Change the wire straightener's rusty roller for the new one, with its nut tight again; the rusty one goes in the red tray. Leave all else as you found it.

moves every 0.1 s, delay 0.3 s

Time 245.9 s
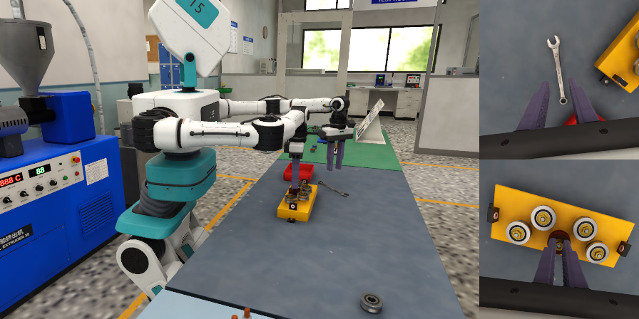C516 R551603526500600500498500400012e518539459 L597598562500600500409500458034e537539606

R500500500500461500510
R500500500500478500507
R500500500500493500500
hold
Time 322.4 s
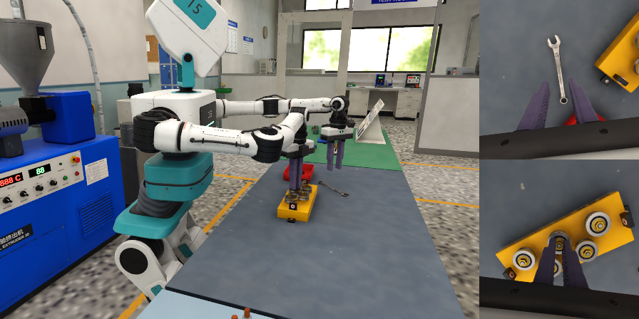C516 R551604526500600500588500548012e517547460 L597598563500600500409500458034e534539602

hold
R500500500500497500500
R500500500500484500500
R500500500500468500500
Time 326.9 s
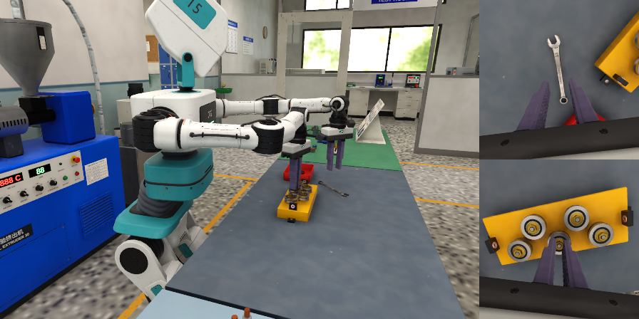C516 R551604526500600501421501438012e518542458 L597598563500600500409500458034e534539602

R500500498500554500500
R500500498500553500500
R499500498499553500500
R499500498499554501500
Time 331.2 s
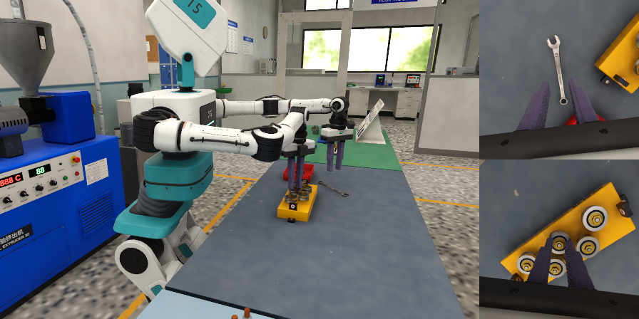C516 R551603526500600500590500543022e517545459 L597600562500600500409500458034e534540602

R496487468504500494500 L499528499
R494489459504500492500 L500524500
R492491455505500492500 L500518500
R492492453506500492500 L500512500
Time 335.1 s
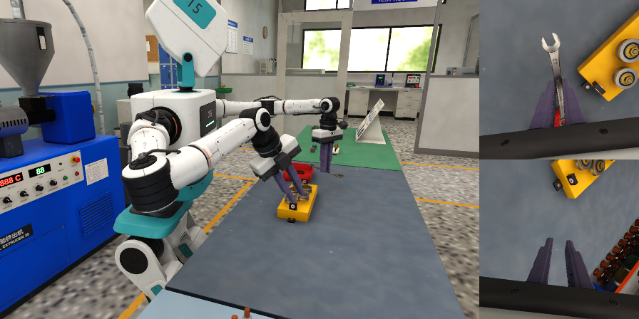C516 R540583456547584527576446535022e460546384 L585598558501600500418501443012e531540609

L453500483499483502500
L453500482500483502500
L453499482500483501500
L454499482500484501500
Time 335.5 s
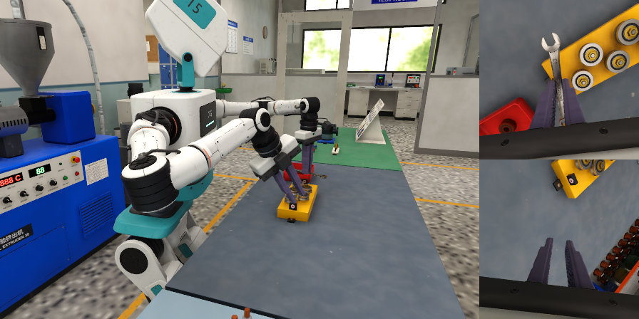C516 R540583456547584527576446535022e459546384 L561598549501600500437501422012e528542616

R500500500 L458500484500486501500
L464500487500488501500
L475500491500491501500
L485500494500494501500
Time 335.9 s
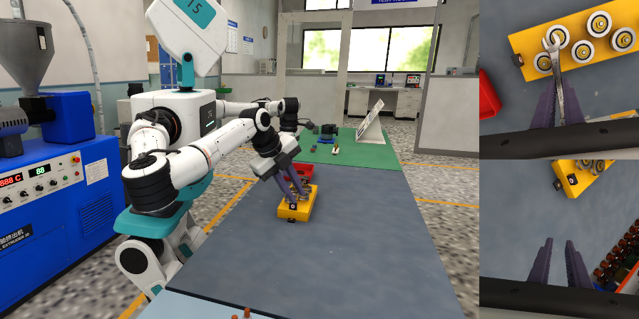C516 R540583456547584527576446535022e460546384 L544598542501600501455501410012e528543615

L493500497
hold
hold
hold
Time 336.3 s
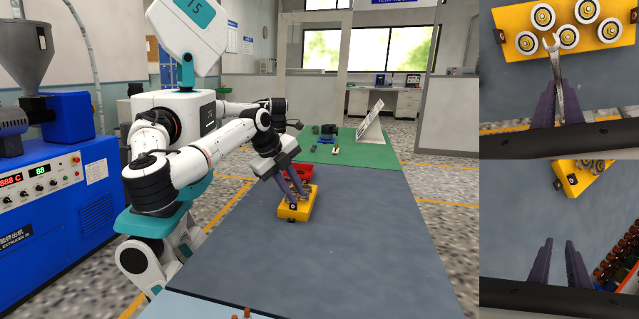C516 R540583456547584527576446535022e459546384 L534598539500600501467501406012e529544612

hold
L498501498
L496502495e502498497
L493505492
L490507490499499500500
L490508489
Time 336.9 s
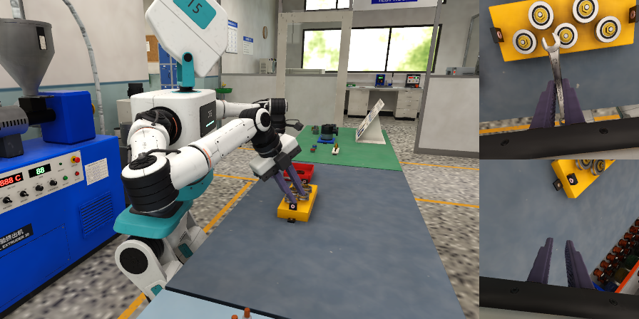C516 R540583456547584527576446535022e459546384 L533598538500600501467501406012e530544612

L492509490500499500500
L495508493
L499506496
L504504498
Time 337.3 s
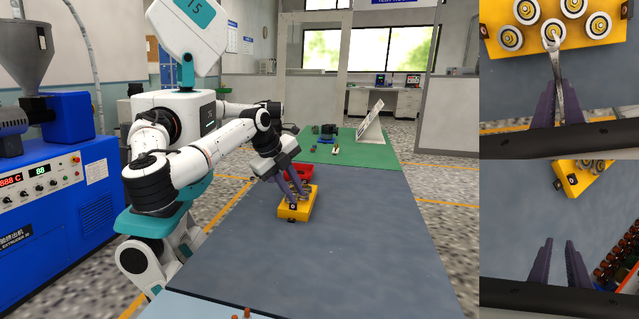C516 R540583456547584527576446535022e459546384 L529602533500600500468500405012e532545607

L507503499
L509501500
L511500499
L506500500
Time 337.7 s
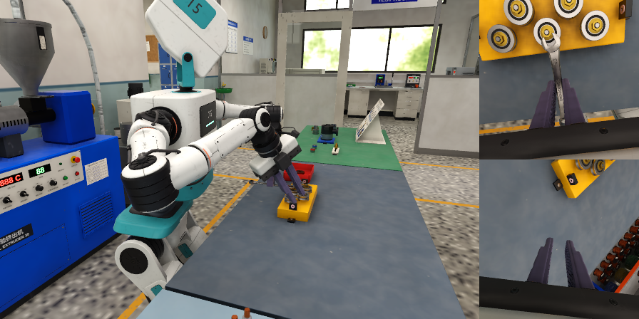C516 R540583456547584527576446535022e459546384 L529604532499600500467500406012e532546606

L503499500
hold
hold
L501500501500501499500
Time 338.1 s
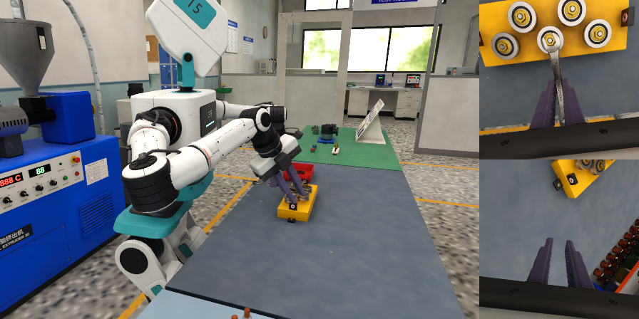C516 R540583456547584527576446535022e459546384 L532604532500600500468500405012e532546606

L502500503500503499500
L502500505500506500500
L503500506500508500500
L504500508501510500500
L505499509501511500500
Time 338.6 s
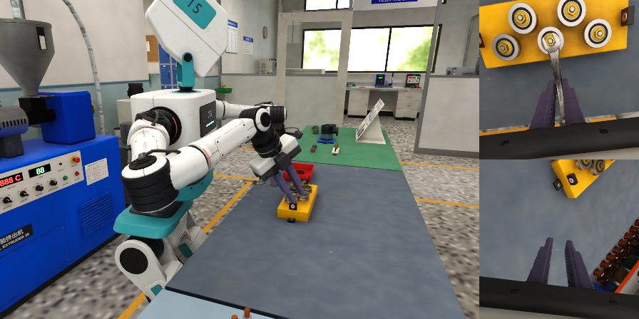C516 R540583456547584527576446535022e459546384 L533604532500600500464500407012e531546607

L506499510501512500500
L506500510501512499500
L507500511501512499500
L508499511501512499500
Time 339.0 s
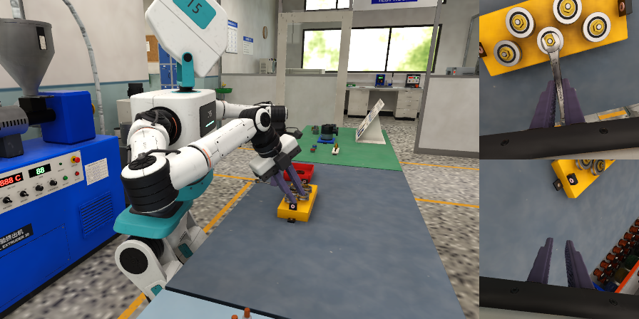C516 R540583455547584527576446535022e459546384 L534604535499600499451499413012e530546610

L509499511502512499500
L510499511502511499500
L510499510502510499500
L510499510502508499500
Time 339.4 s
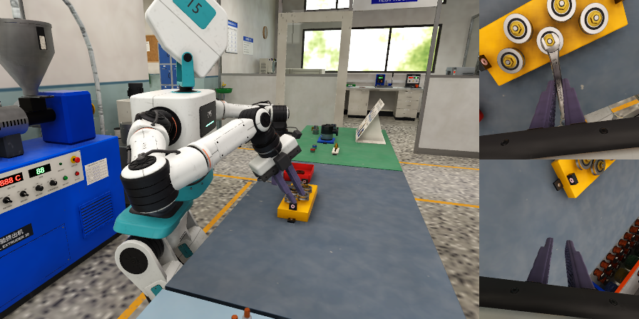C516 R540583455547584527576446535022e459546384 L535604537499600498437498422012e529546613

L510499509502506498500
L511499510502507497500
L511499510503506497500
L511499510503505497500
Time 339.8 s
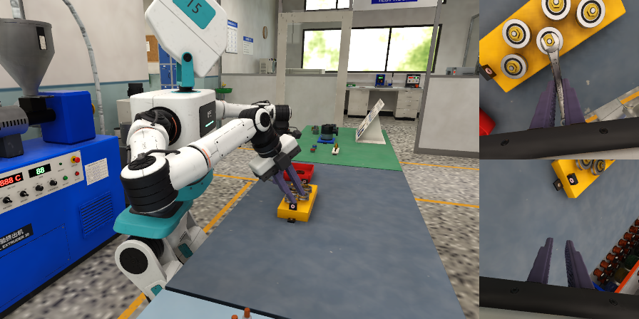C516 R540583455547584527576446535022e459546384 L537604539498600498429497430012e528546615

hold
L511499511
hold
hold
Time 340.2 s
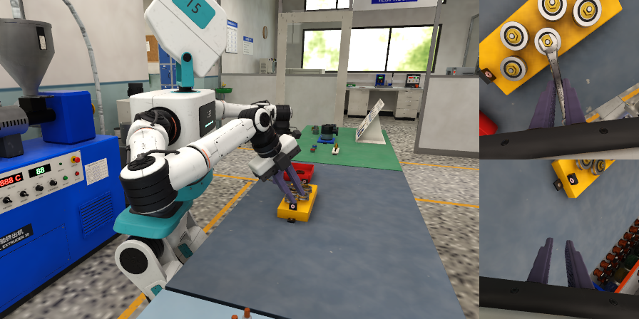C516 R540583455548584527576446535022e459546384 L537604539497600497426496433013e528546615

L510499510504502496500
L509499509504500496500
L507499507504498497500
L505499505503497497500
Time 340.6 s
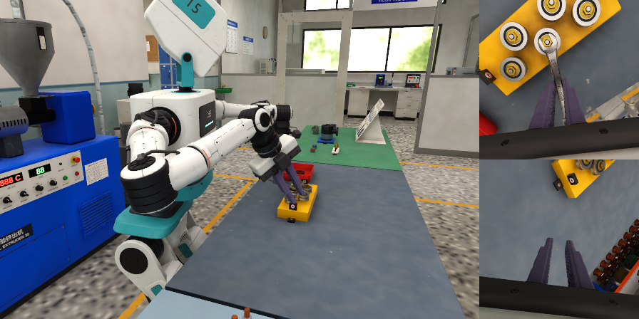C516 R540583455547584527576446535022e459546384 L537604539497600497426496433013e528546615

L502499503503496497500
L500499501502496498500
L499499500501496499500
L499500499501496499500
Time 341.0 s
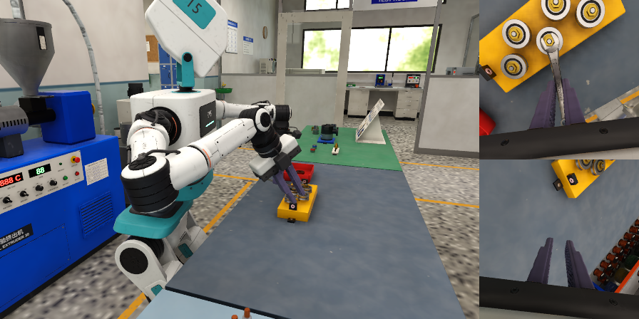C516 R540583456547584527576446535022e460546384 L537604539499600499430498429012e528546614

hold
hold
hold
L499500501
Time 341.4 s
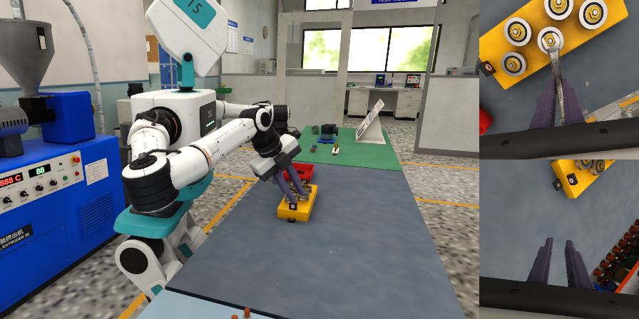C516 R540583456547584527576446535022e460546384 L536604538500600500433500426012e529546613

L497499502
L495499503
L494498504
L493495504
L495492504500500500500
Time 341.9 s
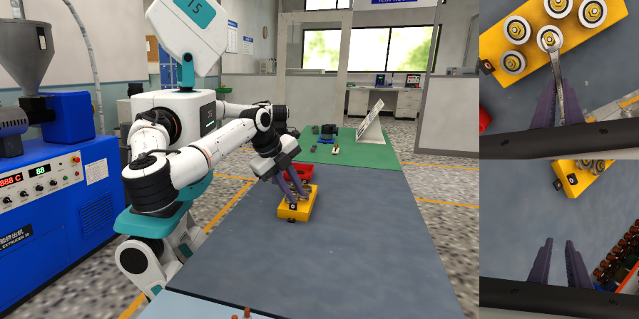C516 R540583456547584527576446535022e459546384 L535604539501600500433500426012e529546613

L504490504500501500500
L514489504500503500500
L527492505500506500500
L537496507501508499500
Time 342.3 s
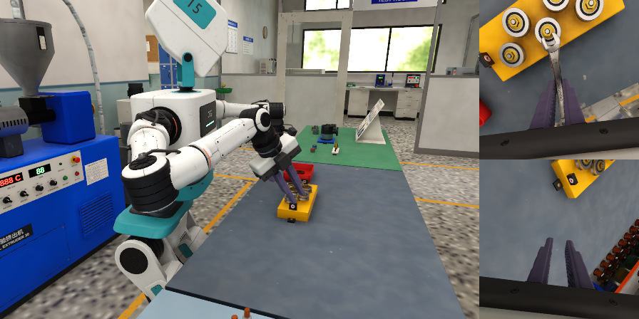C516 R540583456547584527576446535022e459546384 L534601541501600500433501426012e528545615

L544499508501508499500
L548500508500509499500e502496497
L549500508500510498500e503495495
L550499508500510497500e505495491
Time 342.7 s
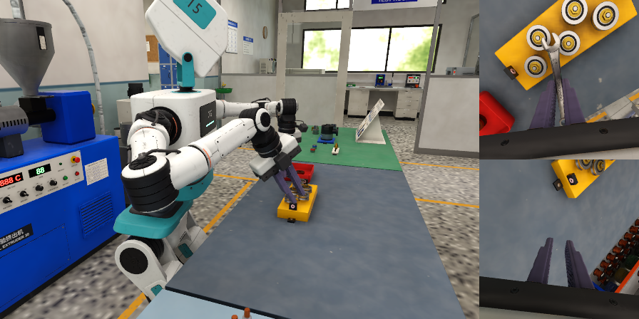C516 R540583456547584527576446535022e459546384 L546598543501600501426501433012e528543615

L550499508500509498500
L550500508500509498500
L550500508501510498500
L550500508501510498500
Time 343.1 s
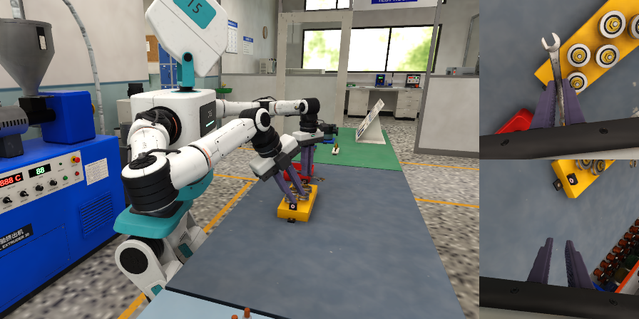C516 R540583456547584527576446535022e459546384 L568598547502600501417502444012e530541612

L549500507501510498500
L548502507501510497500
L544508506500510497500
L537515506500509498500
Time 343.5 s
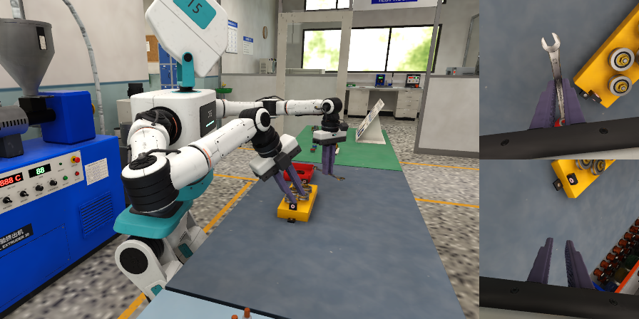C516 R540583456547584527576446535022e460546384 L593599552502600501409503459012e535540600

L526525504501509498500
L517531502501508497500
L511531501501506498500
L506527501501504499500
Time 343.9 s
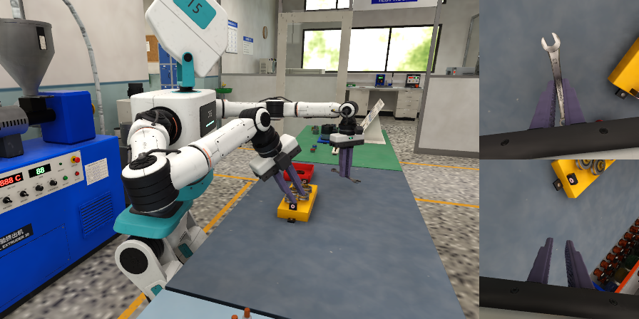C516 R540583456547584527576446535022e460546384 L608605555504600501404504472012e538540586

L502519499
L501512499
L500507500
L500505500
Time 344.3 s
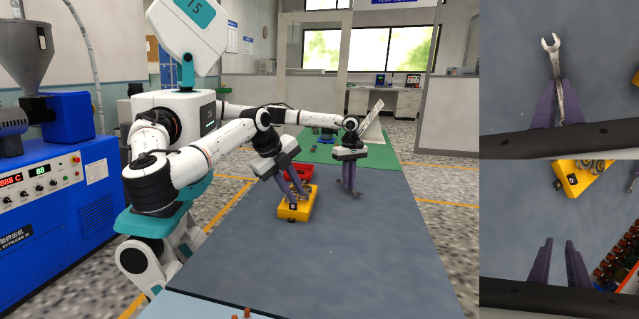C516 R540583456547584527576446535022e460546384 L611616555506600502402506479012e538545581

hold
hold
hold
hold
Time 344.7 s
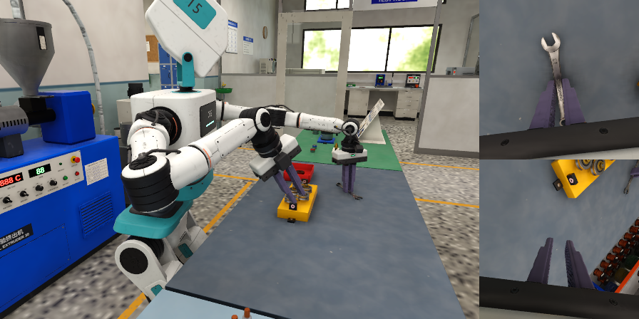C516 R540583456547584527576446535022e459546384 L612619555506600502403506479012e537547581

L500500500500500500522
hold
hold
hold
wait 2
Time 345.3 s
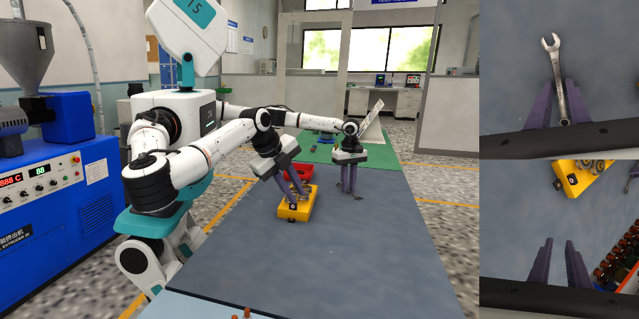C516 R540583456547584527576446535022e459546384 L612619555506600502403506479033e537547581

L500499500
L500496500
L500492500
L499487500499500499500
L496481500499500497500
L492475502499500495500
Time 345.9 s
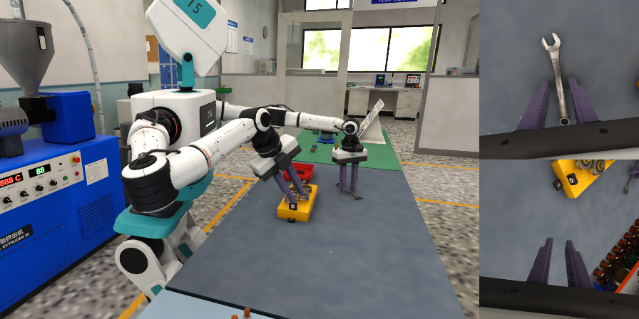C516 R540583456547584527576446535022e459546384 L612618555506600502403506479034e538546581

L488470502498500492500
L484468502497500490500
L481468503497501489500
L482470503497501489500
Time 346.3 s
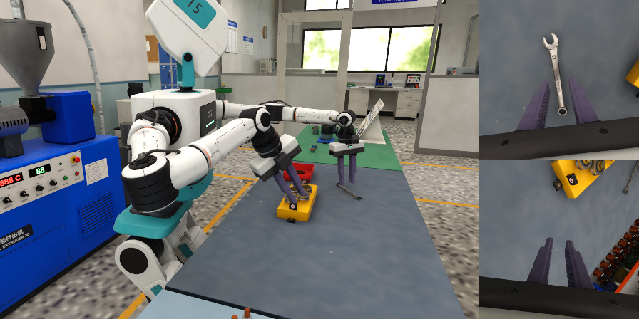C516 R540583456547584527576446535022e459546384 L608607555515599500403514478034e535542597

L485475502497500491500
L489484501498500494500
L494491500499500497500
L498496500
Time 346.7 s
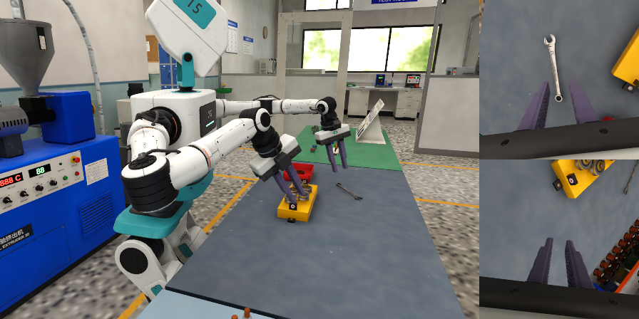C516 R540583456547584527576446535022e459546384 L601595556530595496407529479034e530540611

hold
hold
hold
hold
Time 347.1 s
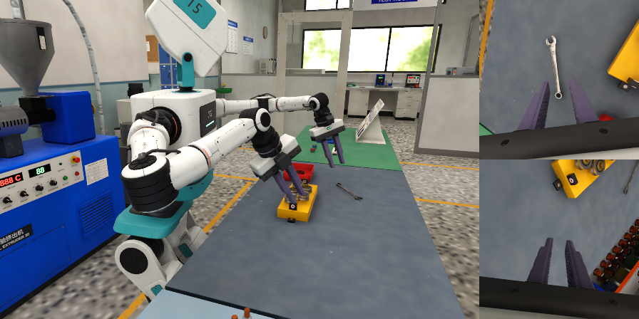C516 R540583456547584527576446535022e459546384 L599591557534594495408532478034e527539617

hold
hold
hold
hold
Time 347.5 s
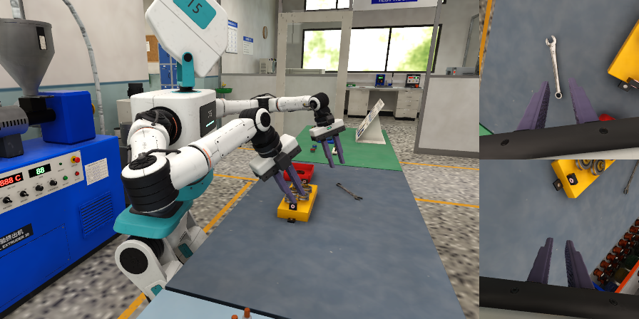C516 R540583456547584527576446535022e459546384 L599591557534594495408532478034e527539617

hold
hold
hold
hold
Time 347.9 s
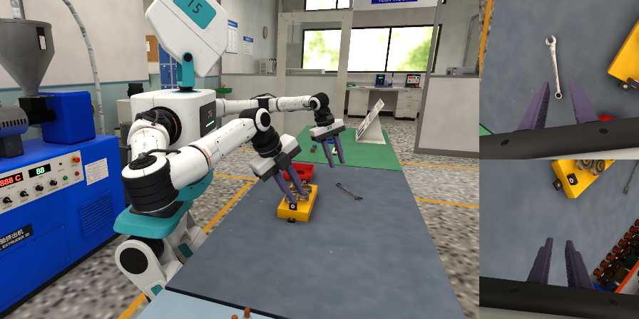C516 R540583456547584527576446535022e459546384 L599591557534594495408532478034e527539616

done
